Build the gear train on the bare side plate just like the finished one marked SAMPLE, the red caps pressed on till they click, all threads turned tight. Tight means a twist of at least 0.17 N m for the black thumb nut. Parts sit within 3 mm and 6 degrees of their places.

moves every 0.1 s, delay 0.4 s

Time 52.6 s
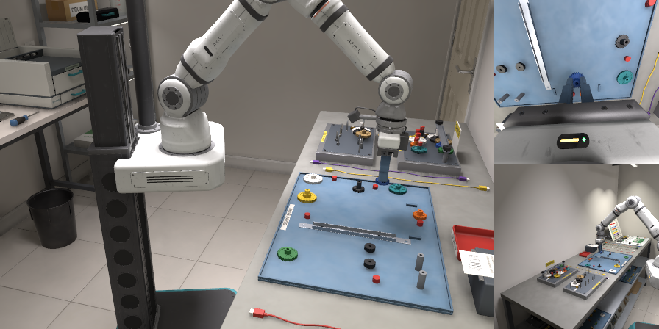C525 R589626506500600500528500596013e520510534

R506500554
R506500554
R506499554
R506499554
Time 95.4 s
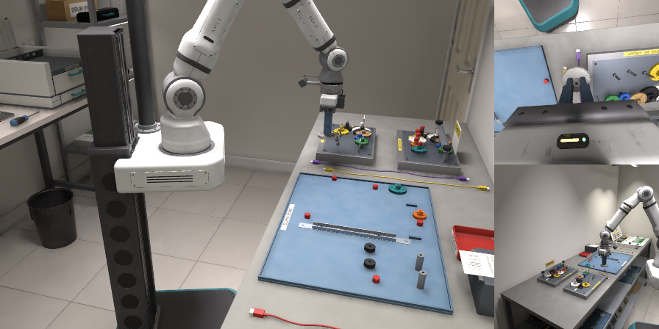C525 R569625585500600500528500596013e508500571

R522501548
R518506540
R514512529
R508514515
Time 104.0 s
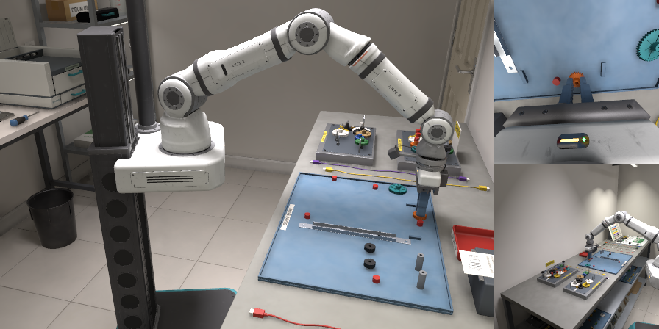C525 R615649497500600500528500596012e542540525

R498464505
R497458511
R493462524
R490470536
R487480545
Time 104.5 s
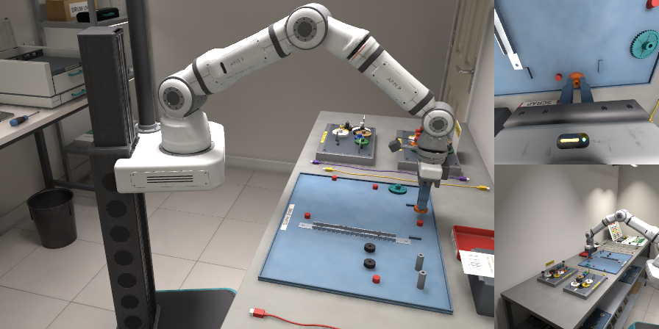C525 R614640497500600500528500596012e539535526

R486489549
R486496550
R486499550
R486500551
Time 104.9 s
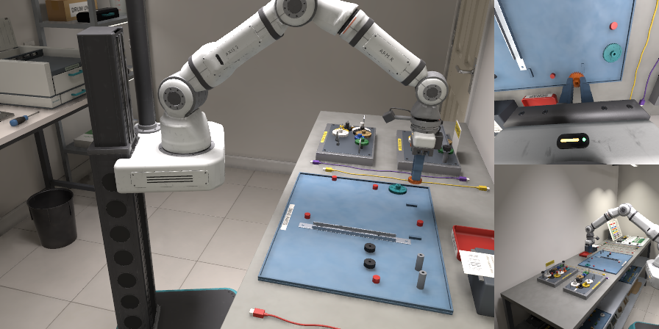C525 R610626512500600500528500596012e532522535

R486499551
R485499551
R486500550
R486500550
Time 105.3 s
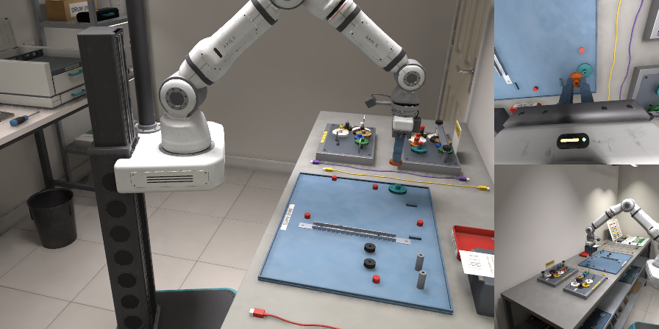C525 R604626534500600500528500596012e528515546

R486500550
R486499551
R486499551
R486500550
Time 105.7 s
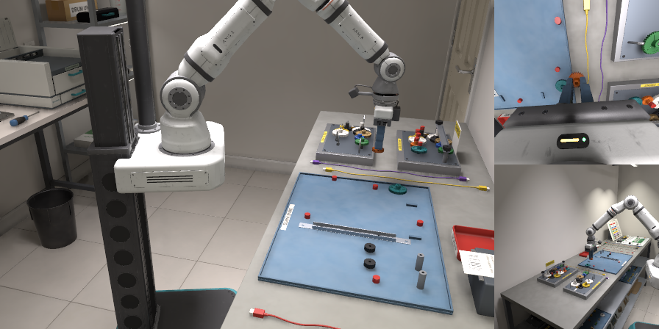C525 R598626556500600500528500596012e524510557

R486500550
R486500550
R486500551500500500500
R486500550
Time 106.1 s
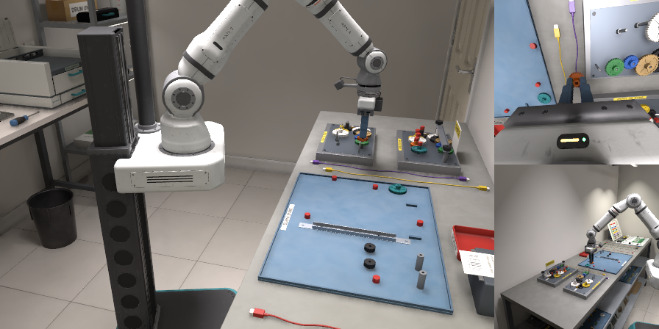C525 R592626579500600500528500596012e520508567

R487501547
R489506538
R492511528
R496513515
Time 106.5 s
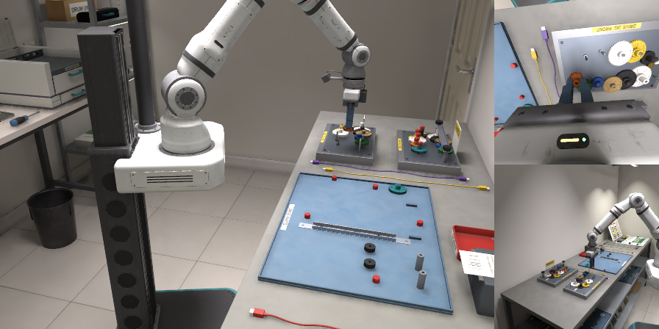C525 R585626601500600499528501596012e517508577

R498512505
R500507500
R500502500
hold
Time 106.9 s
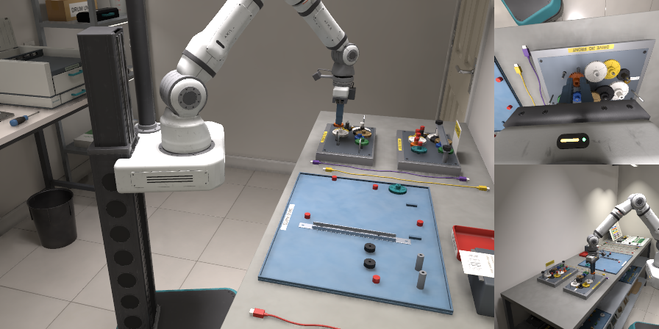C525 R582630614500600500528500596012e518510584

hold
hold
R500501499
R500502499
R500504500
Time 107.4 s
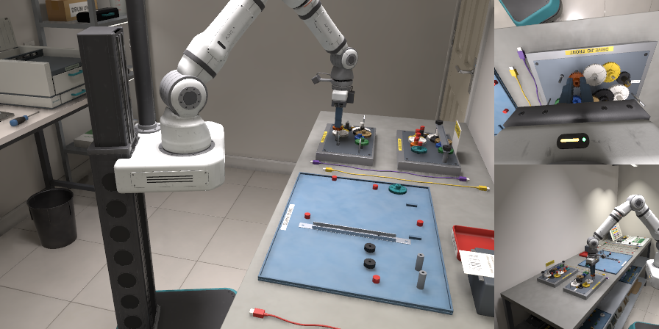C525 R582632614500600500528500596012e519511585

R500505500
R500505500
R499505500
R499505500
R500505500
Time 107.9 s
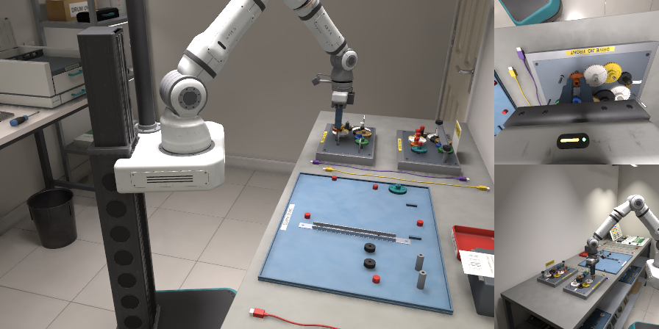C525 R582633614500600500528500596012e519512585

R500505500
R499504500
R499504500
R499505500
